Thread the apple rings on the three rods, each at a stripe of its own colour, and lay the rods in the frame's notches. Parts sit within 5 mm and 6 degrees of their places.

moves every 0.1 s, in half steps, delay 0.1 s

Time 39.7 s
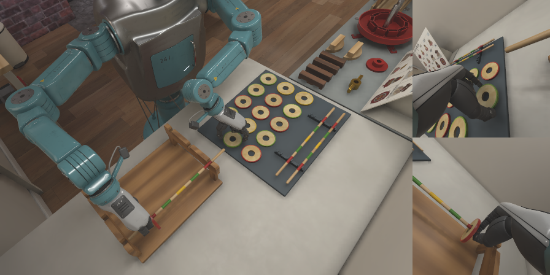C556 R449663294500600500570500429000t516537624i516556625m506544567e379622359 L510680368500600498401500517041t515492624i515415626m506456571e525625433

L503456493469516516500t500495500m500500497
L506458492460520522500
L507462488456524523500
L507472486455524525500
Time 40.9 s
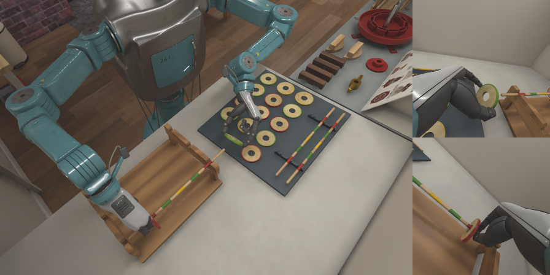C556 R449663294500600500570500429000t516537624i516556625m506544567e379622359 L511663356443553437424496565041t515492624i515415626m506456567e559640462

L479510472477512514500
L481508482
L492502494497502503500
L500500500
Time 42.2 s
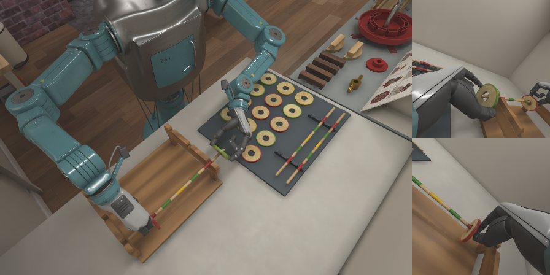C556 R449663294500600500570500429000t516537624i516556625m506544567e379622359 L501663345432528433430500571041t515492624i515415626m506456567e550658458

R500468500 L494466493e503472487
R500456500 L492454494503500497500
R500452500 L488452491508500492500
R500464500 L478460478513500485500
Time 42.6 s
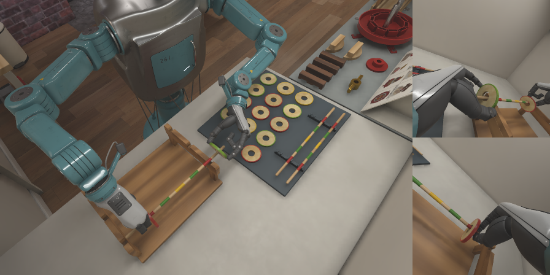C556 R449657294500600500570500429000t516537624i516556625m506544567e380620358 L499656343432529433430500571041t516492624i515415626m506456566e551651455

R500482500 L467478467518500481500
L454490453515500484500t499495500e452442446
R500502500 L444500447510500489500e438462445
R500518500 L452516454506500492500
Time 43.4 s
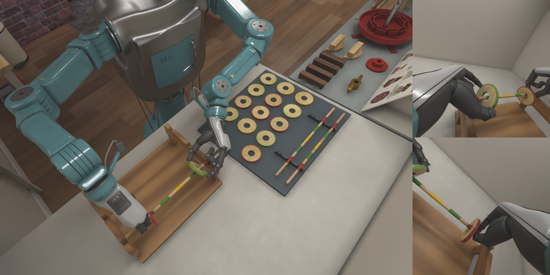C556 R450658294500600500570500429000t516537624i516556625m506544567e380621358 L485657329439550439430500571041t515491624i515415626m506456566e534637438

R500514500 L492520492518500481500e469466481
L495506497513500487500
hold
hold
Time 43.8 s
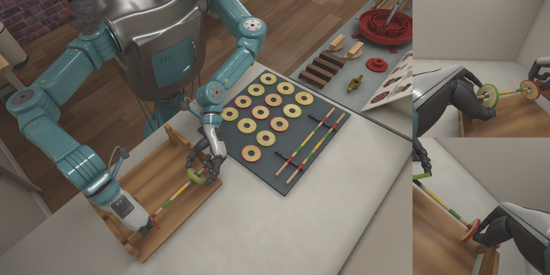C556 R449663294500600500570500429000t516537624i516556625m506544567e379623359 L483663327445563445430500571041t515491624i515415626m506456566e529633435

hold
hold
hold
Lt500498500i500502500
Lt500501500i500499500
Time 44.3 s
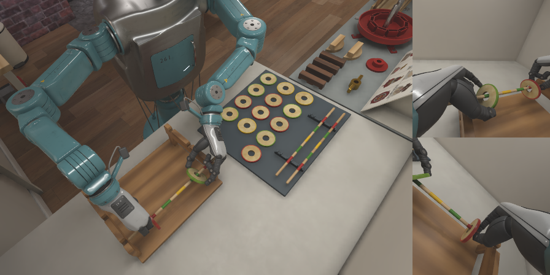C556 R449663294500600500570500429000t516537624i516556625m506544567e379623359 L483663328445563445430500571041t515491624i515415626m506456566e529633435

hold
Lt500502500i500498500
Lt500502500i500498500
Lt500504500i500496500
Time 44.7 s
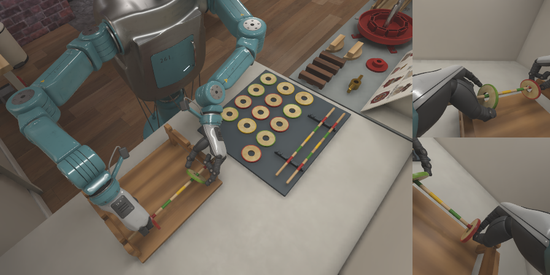C556 R449663294500600500570500429000t516537624i516556625m506544567e379623358 L483663328445563445430500571043t515493624i515414626m506456566e529633435

Lt500505500i500494500m500500502
Lm500500506
Lt500503500m500500507
Lm500500507
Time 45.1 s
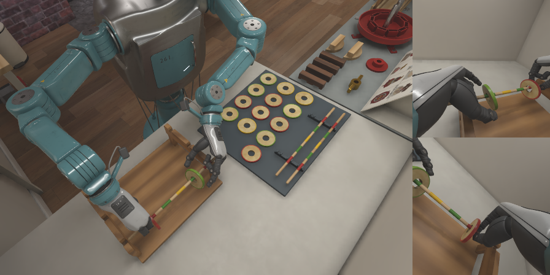C556 R449663294500600500570500429000t516537624i516556625m506544567e379623358 L483663328445563445430500571050t515497624i515408626m506457569e529633435

Lm500500503
hold
L503488503502498500500
L511470510503496497500
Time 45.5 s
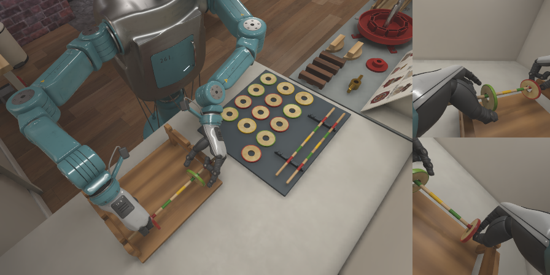C556 R449663294500600500570500429000t516537624i516556625m506544567e379623358 L483663328445563445430500571052t515499625i515407626m506457575e529633435

R511500510 L522454526509494496500
R524500525 L532446542515490492500
R543500543 L544454557520486489500e538444522
R559500558e510490498 L552472570524484488500e539444526
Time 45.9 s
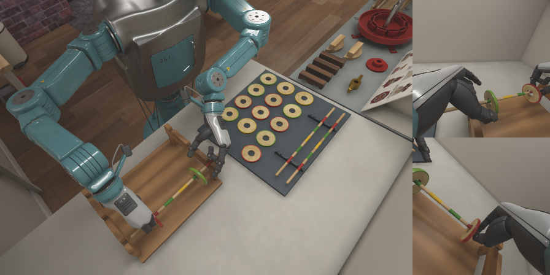C556 R452663296500600500570500429000t516537624i516556625m506544567e379623358 L488655333450568447426498567052t515499625i515407626m506457575e533626437

R569500568 L549486569524484488500
R573498573 L540492554520486489500
R568500568502500500500 L531496544517490492500
R559500558 L528496541515490492500
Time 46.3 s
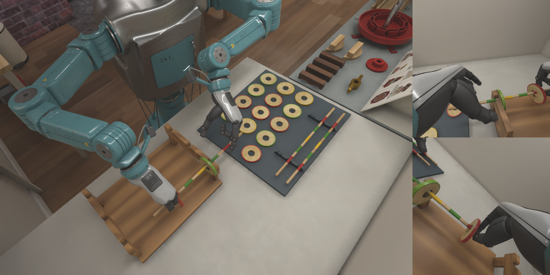C556 R466663310500600500570500429000t515537624i516556625m506544567e383621358 L498651346461579453419495558052t515499625i515407626m506457575e540617442

R546500545 L530496540515490492500
R532500531 L528494539515490492500
R519500518e510490500 L530494538515490492500
R511500510e504490501 L528496539515490492500
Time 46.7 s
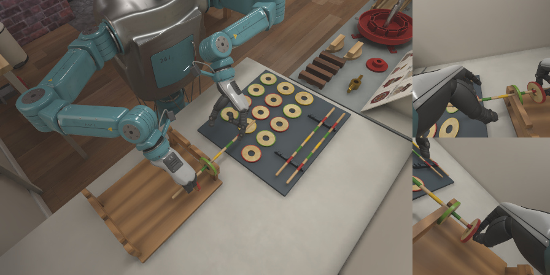C556 R476663320500600500570500429000t515537624i516556625m506544567e388621356 L505650355469586459414494551052t515499625i515407626m506457575e543614445

R505498505e504498499 L528496541515490492500
Re500500500 L530496540515490492500
R497500497 L530496538515490492500
R493498496 L528494541515490492500
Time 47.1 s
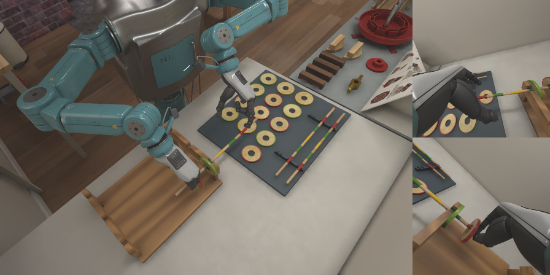C556 R477663321500600500570500429000t515537624i516556625m506544567e389620356 L511649364477591466410493544052t515499625i515407626m506457575e546610448

R487500489 L531508544519488491500e507484511
R483500479 L536526547524484488500e501486506
R470500470 L532552542527480485500
R457498459 L524574533527480485500
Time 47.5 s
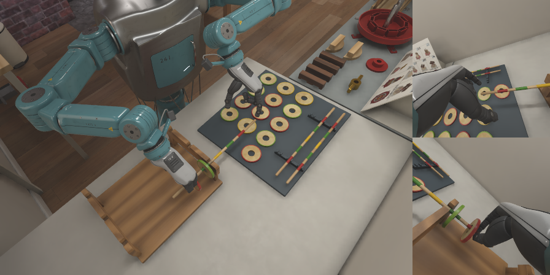C556 R475663319500600500570500429000t516537624i516556625m506544567e387620356 L518651374486596477406494534052t515499625i515407626m506457575e547607451

R443502444 L518588524527480485500
R432502432 L515588519524482488500
R428502431 L512576516518486490500
R431498432 L509558510511492493500e489524486
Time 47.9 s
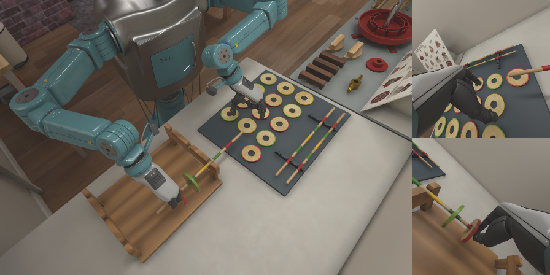C556 R463663307500600501570500429000t516537624i516556625m506544567e382622358 L523669380497600494402499520052t515499625i515407626m506457575e544614446

R441500442 L503536505505496497500
R454500455
R473500473
L500500500
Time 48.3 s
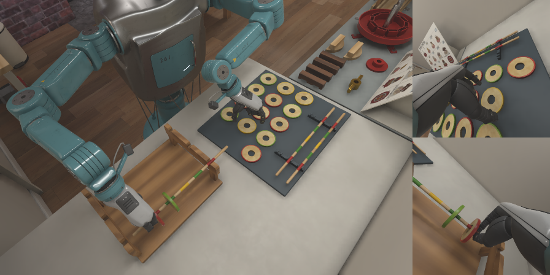C556 R451663295500600501570500429000t516537624i516556625m506544567e379623358 L524677382501600500401501516052t515499625i515407626m506457575e542617444

hold
hold
R500500500
hold
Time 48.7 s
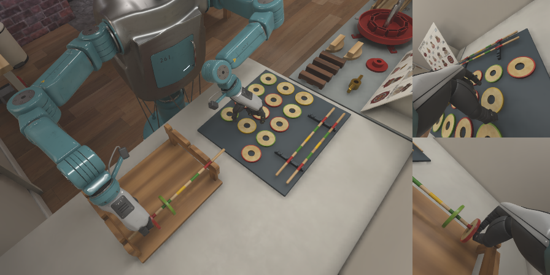C556 R449663294500600500570500429000t516537624i516556625m506544567e379623358 L524677382501600500401501516052t515499625i515407626m506457575e542617444

hold
hold
L500502500
L500512500
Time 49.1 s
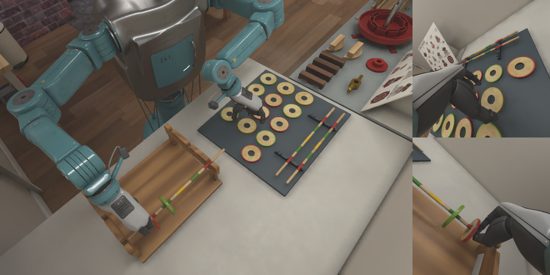C556 R449663294500600500570500429000t516537624i516556625m506544567e379623358 L524677382501600500401501516052t515499625i515407626m506457575e542617444

L498522499
L498526499
L498524499
hold
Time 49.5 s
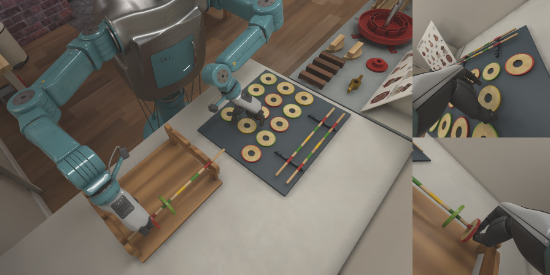C556 R449663294500600500570500429000t516537624i516556625m506544567e379623358 L524681382501600500401501516052t515499625i515407626m506457575e542620443

L498506500
hold
hold
Lt500498500i500502500
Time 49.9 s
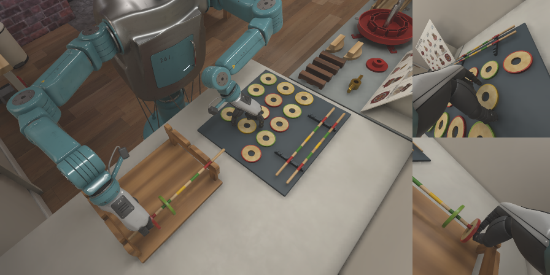C556 R449663294500600500570500429000t516537624i516556625m506544567e379623358 L524683382501600500401501516052t515499625i515407626m506457575e542621443

Lt500492500i500508500
Lt500489500i500511500
Lt500489500i500510500
Lt500497500i500502500m500500499
Lt500497500i500503500m500500497
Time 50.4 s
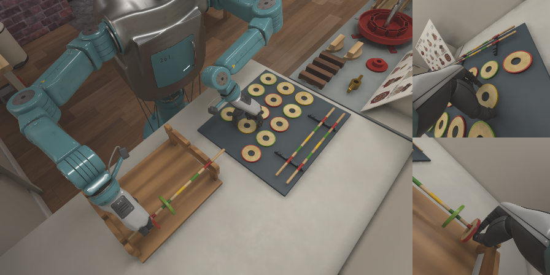C556 R449663294500600500570500429000t516537624i516556625m506544567e379623358 L524683382501600500401501516042t515492625i515415626m506457574e542621443

L502498500t501495500i501505500
L500482498499502502500m500500497
L499464494493504504500t500495500m500500497
L495454489480510511500t500495500i500505500m500500497
L491454481469518516500m500500497e542480537
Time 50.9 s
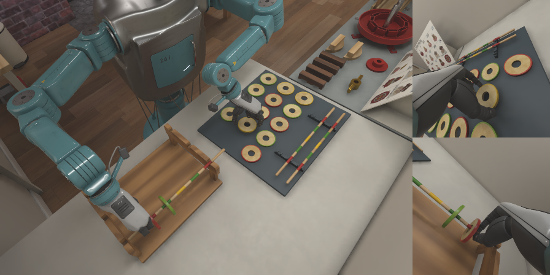C556 R449663294500600500570500429000t516537624i516556625m506544567e379623358 L524679381499600498402500517041t515492624i516415626m506457570e543619444

Re498494500 L490458476460522522500m500500497e547488544
L487464470456522523500
L485472464455524525500
L482482459455524525500
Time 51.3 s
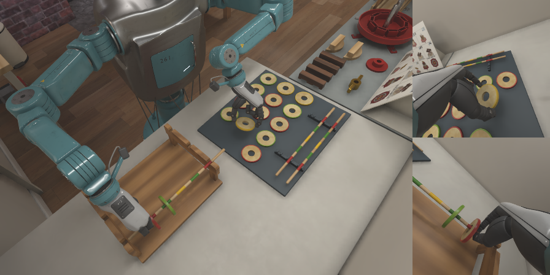C556 R449663294500600500570500429000t516537624i516556625m506544567e379622358 L521670375483595472406493532041t515492624i515416626m506456567e552617453

L484486457455524525500
L484486457454524523500e529544534
L484486457454524523500e521550530
L482488457455524525500e516558525
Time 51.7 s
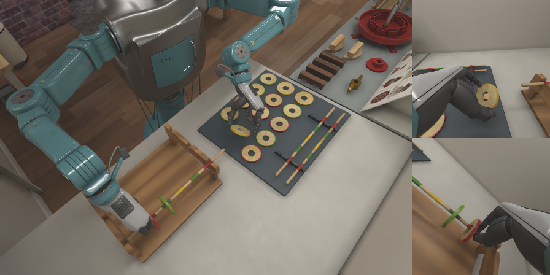C556 R449663294500600500570500429000t516537624i516556625m506544567e379622359 L516665365461576448415491552041t515492624i515416626m506457567e559625460

L482492457457522525500e508566517
L482496457460520522500e498568509
L476502460467516516500e487564497
L474510469476510512500
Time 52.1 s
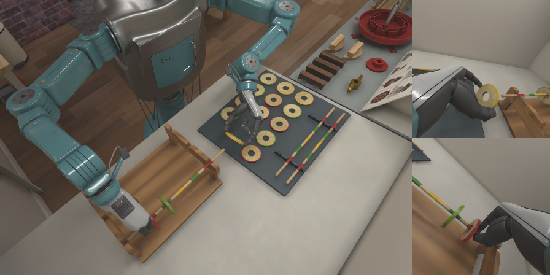C556 R449663294500600500570500429000t516537624i516556625m506544567e379622358 L512662356440549437426496567041t515492624i515416626m506457567e561638464

L483510481487506507500
L494504493
hold
hold
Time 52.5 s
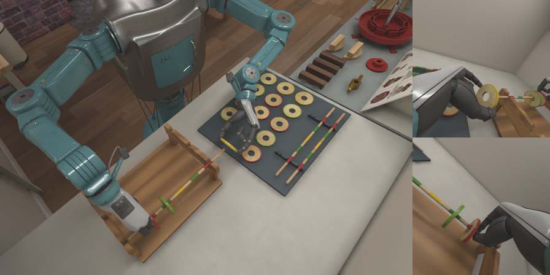C556 R449663294500600500570500429000t516537624i516556625m506544567e379622359 L508663351434539435430500571041t515492624i515416626m506457567e559645462

hold
L487502489495498505500
L474504477492498510500
L470506470490500511500
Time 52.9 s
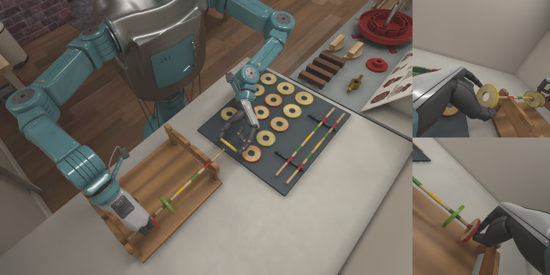C556 R449663294500600500570500429000t516537624i516556625m506544567e379622359 L507663351434537435430500571041t515492624i515416626m506457567e558647462

L473502472488500511500
L479496480
R500496500 L487486487
R500482500 L492474492e499478488
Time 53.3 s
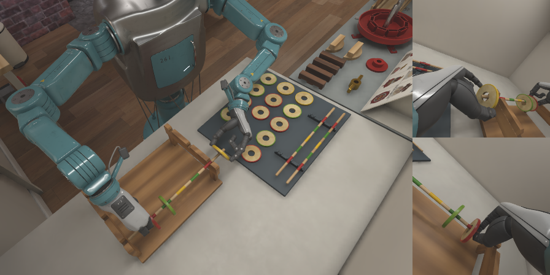C556 R449663294500600500570500429000t516537624i516556625m506544567e379622358 L501663345432528432430500571041t515492624i515416626m506457567e551655458

R500468500 L494464493e503468487
R500456502 L492456494503500497500e505454485
R500452502 L489452490506500492500e501440477
R500464500 L478460478513500487500
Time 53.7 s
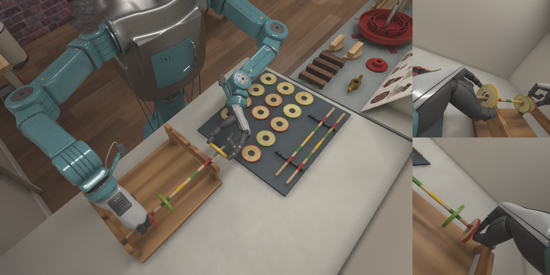C556 R450657294500600500570500429000t516537624i516556625m506544567e380620358 L499656343432529433429500571041t515492624i515416626m506457567e552648455

R500482498 L465478467518500481500
L452490454517500484500
R500502500 L444498447510500489500e436464445
R500518500 L452516454506500492500
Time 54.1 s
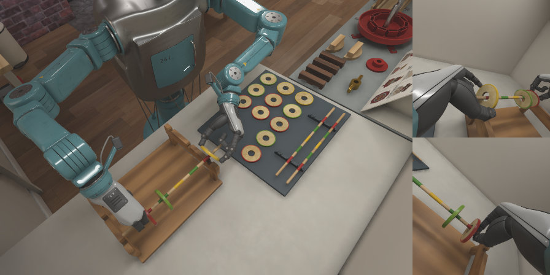C556 R449652294500600500570500429000t516537624i516556625m506544567e381619358 L493651337436543436430500571041t515492624i515416626m506457567e545635445

R500536500 L465534465506500492500
R500548500 L478546478508500492500
R500548502 L487548487510500489500
R498532500 L491536490515498484500
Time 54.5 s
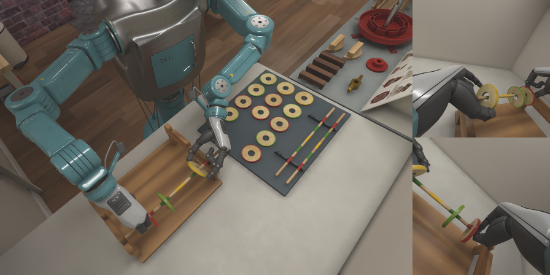C556 R450659294500600500570500429000t516537624i516556625m506544567e380621358 L485657329438550439430500571041t515492624i515416626m506457567e534634438

R500514500 L492518492518498481500
R500504500 L495506497513500487500
hold
hold
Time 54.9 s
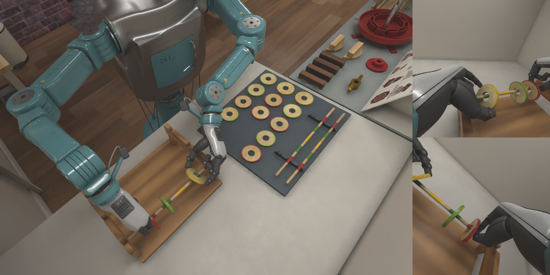C556 R449663294500600500570500429000t516537624i516556625m506544567e379623358 L483663327445563445429500571041t515492624i515416626m506457567e528631435

hold
hold
hold
L500500500
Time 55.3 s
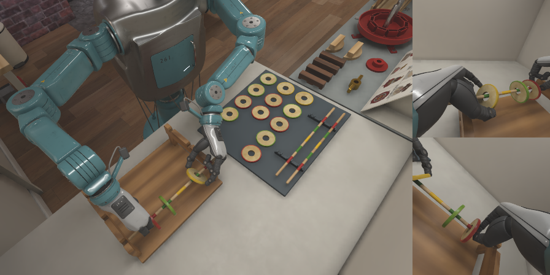C556 R449663294500600500570500429000t516537624i516556625m506544567e379623358 L483663327445563445429500571041t515492624i515416626m506457567e528631435

hold
Lt501496500i500504500
Lt500499500i500501500
Lt500501500i500499500
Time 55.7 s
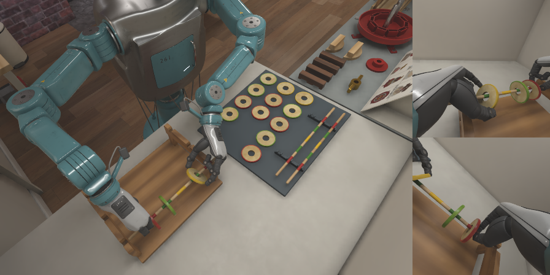C556 R449663294500600500570500429000t516537624i516556625m506544567e379623358 L483663327445563445429500571041t515492624i515416626m506457567e528631435

Lt500501500i500499500
Lt500502500i500498500
Lt500503500i500497500
Lt500506500i500493500m500500501
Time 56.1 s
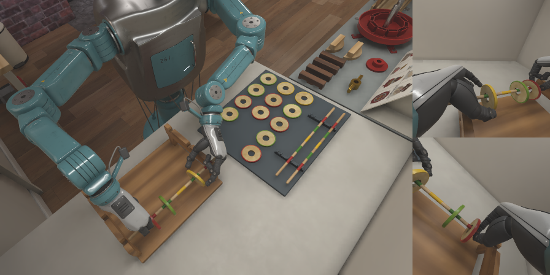C556 R449663294500600500570500429000t516537624i516556625m506544567e379623358 L483663327445563445429500571043t515493624i515414626m506457567e528631435

Lm500500504
Lm500500506
Lm500500505
Lm500500504
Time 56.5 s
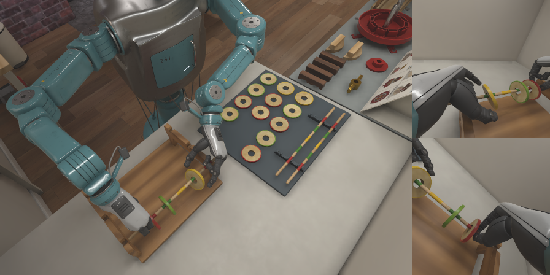C556 R449663294500600500570500429000t516537624i516556625m506544567e379623358 L483663327445563445429500571051t515499625i515408626m506457570e528631435

hold
L500496500
L506480507501500498500
R502498501 L516462515505498497500
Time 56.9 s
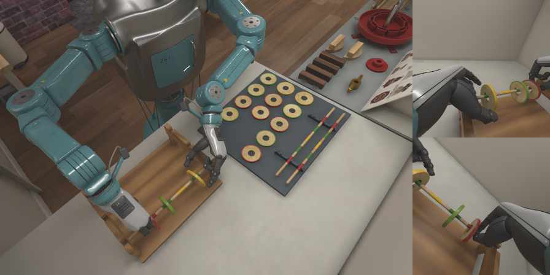C556 R449663294500600500570500429000t516537624i516556625m506544567e379623358 L483663327445563445429500571052t515499625i515407626m506457574e528631435

R514498515 L534448529510498491500
R530500530 L549446540516496488500
R546500545 L568460552523494482500e542442529
R556500555e510490498 L577476556526494479500e541446533
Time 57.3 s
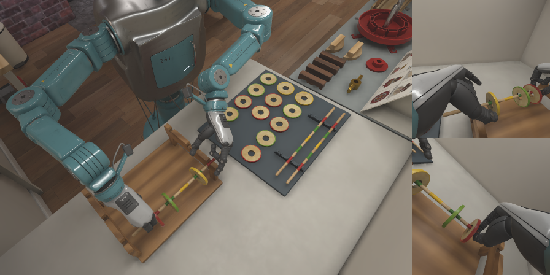C556 R452663297500600500570500429000t516537624i516556625m506544567e379623358 L490653333450570449428499569052t515499624i515407626m506457574e534623438

R557498556 L574486552524496480500e536458532
R549498550 L564492544521496483500
R538500538 L557492540519496483500
R526500525 L556492538519496485500
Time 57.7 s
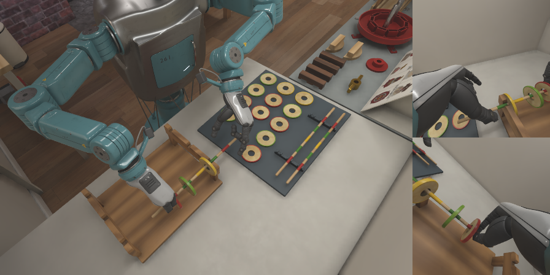C556 R464663308500600500570500429000t516537624i516556625m506544567e382621358 L506650345462583460425498566052t515499624i515407626m506457574e542614444

R516500515 L557492540519494485500
R508500508 L555496540519494485500
L550510536519496483500e510478516
L546526530519496483500e506490509
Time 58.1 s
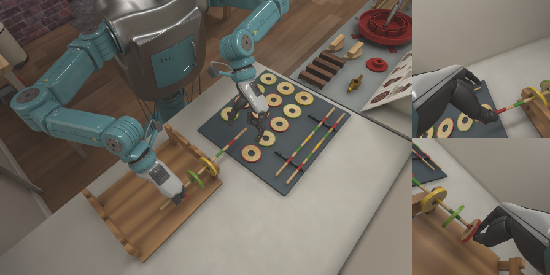C556 R468663312500600500570500429000t515537624i516556625m506544567e384621357 L518649354473592470422498563052t515499624i515407626m506457574e546609449

R497500497 L541538527519494483500e503498503
R492500492 L539546528519494485500
R484500485 L537550524519496485500
R476500477 L534554523519496485500
